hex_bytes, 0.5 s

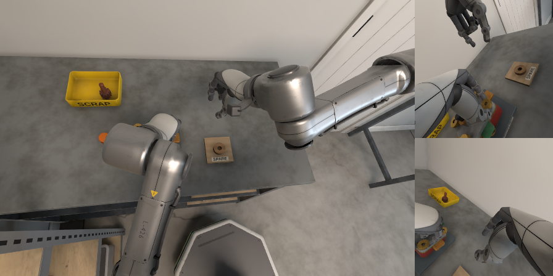R 90 458 299, -17 99 -3, -35 -3 94, 23, tips 14 24 134, 16 78 136, 7 47 80, -11 44 71. L -27 553 221, 0 100 0, -36 0 -93, 12, tips 15 -30 134, 16 -70 135, 7 -47 80, -11 -43 71. Base. Camera 1506, 14 91 40, 99 -15 0

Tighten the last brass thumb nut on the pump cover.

8067FC7FF800800800C888008008008008008008008008008008008007FF8067FF800800800FFF87D5376318A6AA86188038017C48008007BF800800800
